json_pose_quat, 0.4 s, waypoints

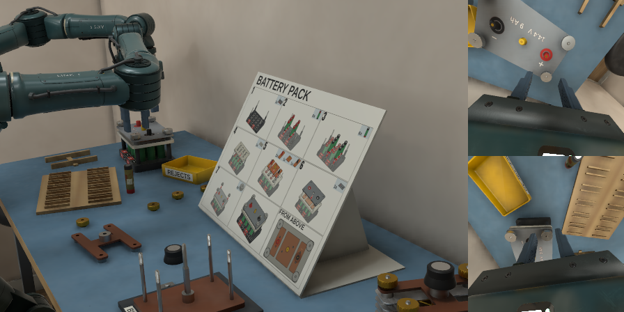R 449 39 121, 1 5 -100, -100 -9 -1, 36. L 537 188 128, 0 -1 -100, -19 98 -1, 53. Base. Camera -33 -1374 485, 44 85 -29, 88 -48 -5
{"right": {"position": [0.449, 0.039, 0.121], "rotation": [0.021, -0.740, 0.673, 0.013], "gripper": 0.036}, "left": {"position": [0.537, 0.188, 0.128], "rotation": [0.002, 0.096, -0.995, 0.006], "gripper": 0.053}, "base": [0.000, 0.000, 0.000]}

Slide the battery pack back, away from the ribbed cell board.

{"right": {"position": [0.434, 0.005, 0.121], "rotation": [0.135, -0.894, 0.425, 0.037]}, "left": {"position": [0.529, 0.174, 0.132], "rotation": [0.004, 0.504, -0.864, 0.001], "gripper": 0.110}}
